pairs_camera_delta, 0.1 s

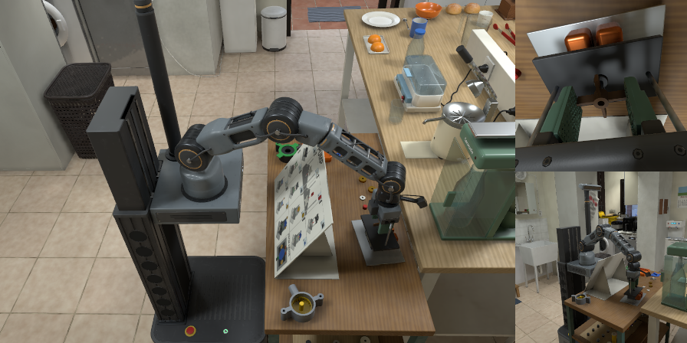R 378 155 1249, 5 73 68, 10 68 -73, 49. Base. Camera 1964, -4 -73 -69

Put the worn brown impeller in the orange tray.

position x=-1 y=-25 z=-23 rotation rx=+0.1 ry=+0.0 rz=+0.0 grip=-10
